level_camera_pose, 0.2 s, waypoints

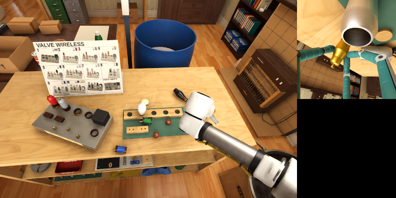R 333 596 386, 51 76 41, -50 -14 86, 19, tips 0 -36 199, 5 4 198, -4 3 198. Base. Camera 674, 4 80 60, 100 -4 0
R583649346551576541450486586019t500500500i500500500m500500500 B500500500

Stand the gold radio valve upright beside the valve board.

R581652348562566543444499583018t500521495i483485490m514484492 B500501500
